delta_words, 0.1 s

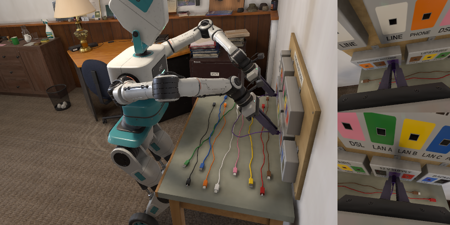R 360 637 838, 63 75 -21, -31 0 -95, 14. L 461 637 1149, 63 75 -20, -31 0 -95, 14. Base. Camera 769, -6 52 85, 99 11 0

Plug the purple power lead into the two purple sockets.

R right 11 down 1 near 3 tipaway 0 close 14 L right 11 near 3 tipright 1 close 13
